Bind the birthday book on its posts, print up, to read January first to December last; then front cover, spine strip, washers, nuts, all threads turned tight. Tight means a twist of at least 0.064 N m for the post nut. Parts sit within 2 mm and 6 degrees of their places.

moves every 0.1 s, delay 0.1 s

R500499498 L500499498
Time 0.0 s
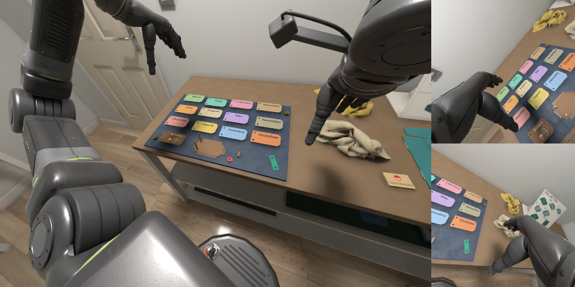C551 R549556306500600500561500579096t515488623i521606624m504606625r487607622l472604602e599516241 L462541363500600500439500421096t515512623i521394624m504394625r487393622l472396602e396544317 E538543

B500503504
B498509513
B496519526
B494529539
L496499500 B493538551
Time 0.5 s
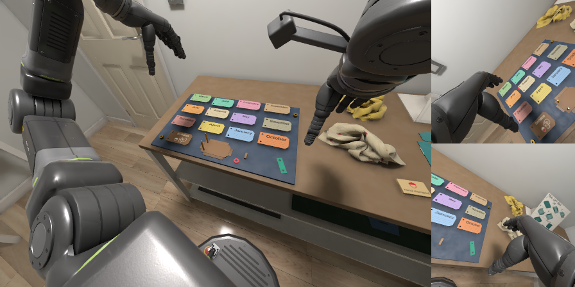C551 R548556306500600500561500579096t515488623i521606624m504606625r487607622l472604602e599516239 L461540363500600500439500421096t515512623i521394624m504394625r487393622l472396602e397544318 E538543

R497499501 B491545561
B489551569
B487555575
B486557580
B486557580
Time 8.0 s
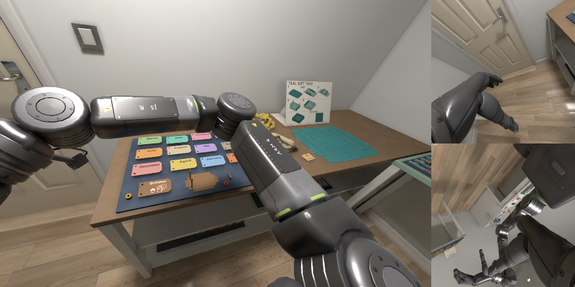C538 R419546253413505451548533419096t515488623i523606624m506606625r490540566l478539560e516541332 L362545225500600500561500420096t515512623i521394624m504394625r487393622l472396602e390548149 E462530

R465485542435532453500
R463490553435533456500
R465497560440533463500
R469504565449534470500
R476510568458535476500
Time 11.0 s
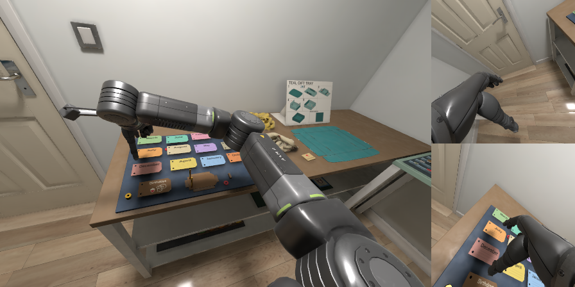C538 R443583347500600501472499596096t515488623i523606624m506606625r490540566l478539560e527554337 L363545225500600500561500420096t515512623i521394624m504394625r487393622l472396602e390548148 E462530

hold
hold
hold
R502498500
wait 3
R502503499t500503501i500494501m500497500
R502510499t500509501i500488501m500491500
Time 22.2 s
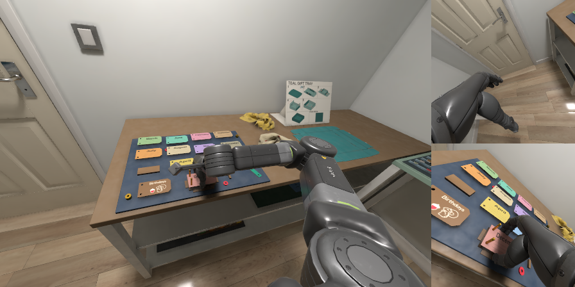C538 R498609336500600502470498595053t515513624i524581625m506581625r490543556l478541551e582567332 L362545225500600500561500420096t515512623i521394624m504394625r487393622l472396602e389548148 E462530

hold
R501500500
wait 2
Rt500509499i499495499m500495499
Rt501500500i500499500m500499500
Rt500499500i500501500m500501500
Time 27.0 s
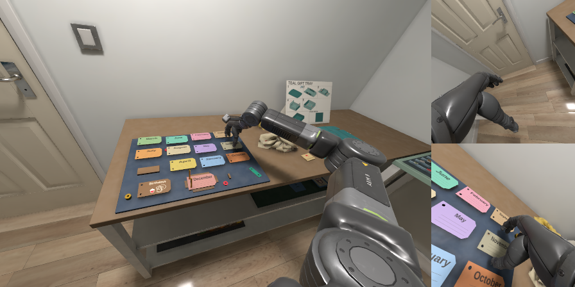C538 R531602394500600502471498596069t515505624i524589625m507589625r490540566l478539560e601559321 L362545225500600500561500420096t515512623i521394624m504394625r487393622l472396602e389548148 E462530

R502515502
R501517501
R501517500
R500513500
R500508500
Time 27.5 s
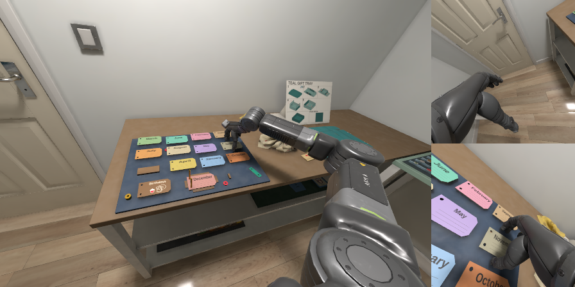C538 R531609394500600501471498596069t515505624i524589625m507589625r490540566l478539560e600560321 L362545225500600500561500420096t515512623i521394624m504394625r487393622l472396602e389548148 E462530

hold
hold
hold
Rt500503500i500497500m500497500
Rt500509500i500491500m500492500
Rt500512500i500488500m500488500
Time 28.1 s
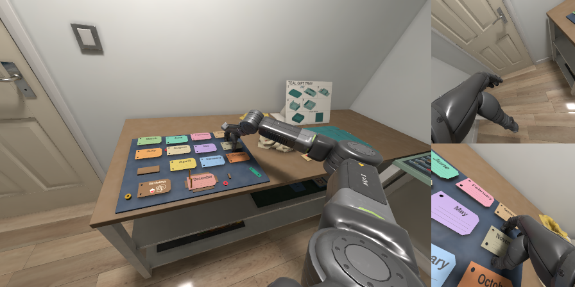C538 R531612395500600502471498596066t515506624i524587625m507588625r490540566l478539560e600560321 L362545225500600500561500420096t515512623i521394624m504394625r487393622l472396602e389548148 E462530

Rt500512500i500489500m500488500
Rt500504500i499499500m500499500l501500499
Rt500512499i499497500m500498499r500500497l501500498
R501499499t501519498i499495499m499496498l501500497
Rt501517498i499493499m499494498r500500497
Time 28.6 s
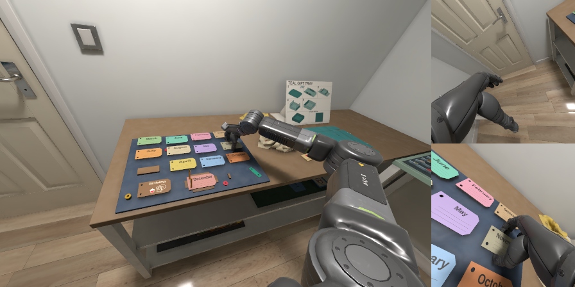C538 R531611395500600502471498596054t515512624i524581626m507581626r490540564l479539558e600560321 L362545225500600500561500420096t515512623i521394624m504394625r487393622l472396602e389548148 E462530

R501498499t501518498i499489499m499490498r500500497l501500497
R500492500m500490498r500500497
R500483499r500500497l500500498
R496474493r500500497l500500498
R492470483
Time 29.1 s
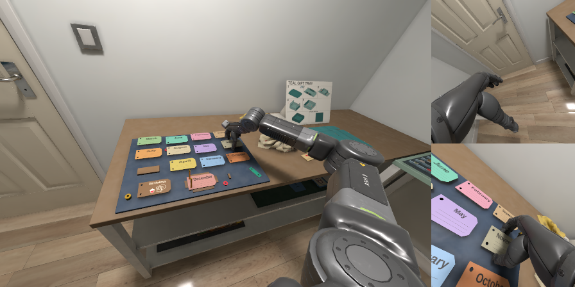C538 R531608394499600502471498596053t515513625i523581625m506581625r490540560l479540555e601560321 L362545225500600500561500420096t515512623i521394624m504394625r487393622l472396602e389548148 E462530

R484473468r500501498l500501498
R478480456
R473485448
R473487447r500501499l500501499
R472491445
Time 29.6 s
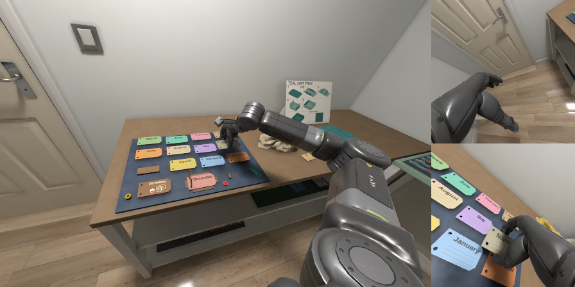C538 R522597377500600502471498596053t515513625i523581625m506581625r490540558l479541552e602558320 L362545225500600500561500420096t515512623i521394624m504394625r487393622l472396602e389548148 E462530

R472494445
R471497445r499501499l500501499e483500513
R472498447
R473500448
R476502452r500502499
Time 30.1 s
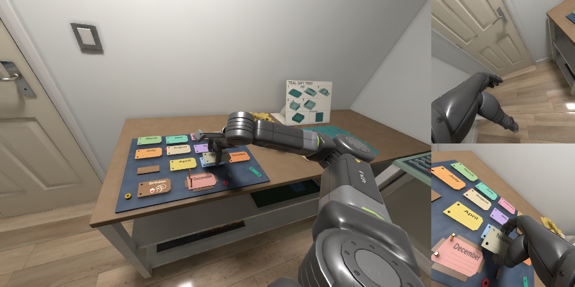C538 R509595351499600502471498596053t515513625i523581625m506581625r490542556l478542551e596558324 L362545225500600500561500420096t515512623i521394624m504394625r487393622l472396602e389548148 E462530

R482504464
R489506478
R495505489
hold
hold
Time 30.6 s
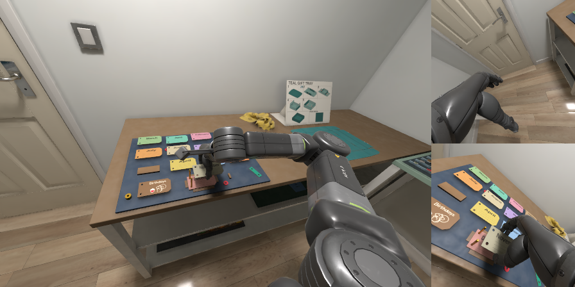C538 R502597338499600502471498596053t515513625i523580625m506581625r490543556l478542551e587561330 L362545225500600500561500420096t515512623i521394624m504394625r487393622l472396602e389548148 E462530

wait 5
R501499500
hold
hold
hold
R496499498
R491499497500500501500
R488501496
R489503497
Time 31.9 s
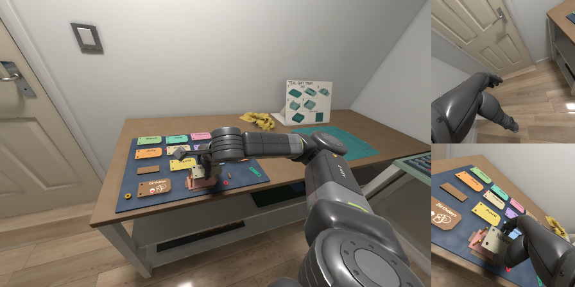C538 R500597337499600502471498596053t515513625i523580625m506581625r490543556l478542551e583562332 L362545225500600500561500420096t515512623i521394624m504394625r487393622l472396602e389548148 E462530

R493504498
R497504499500500501500
R500504500
R501503500
hold
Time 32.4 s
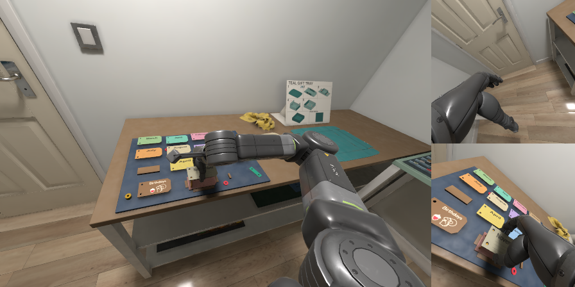C538 R497599336498600502471498596053t515513625i523580625m506581625r490543556l478542551e581563333 L362545225500600500561500420096t515512623i521394624m504394625r487393622l472396602e389548148 E462530

R501500500
R501500500
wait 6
R502500500i500491499m500492499
hold
hold
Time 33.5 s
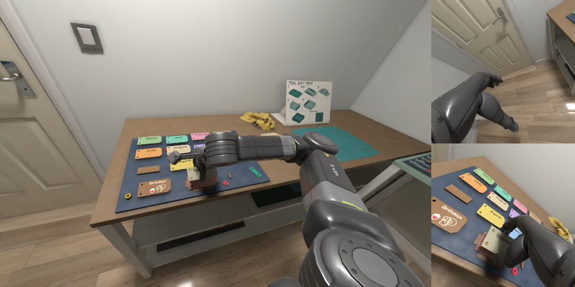C538 R497600337498600502471498596053t515513625i524581625m506581625r490543556l478542551e582563332 L362545225500600500561500420096t515512623i521394624m504394625r487393622l472396602e389548148 E462530

hold
R500501500
R501502500499500501500
R501504500
R501503500
hold
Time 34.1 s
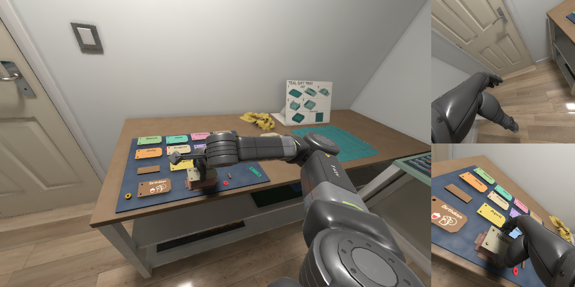C538 R497601337497600501471498596053t515513625i524581625m507581625r490543556l478542551e583563332 L362545225500600500561500420096t515512623i521394624m504394625r487393622l472396602e389548148 E462530

R500501500
R501500500t502518497
hold
hold
hold
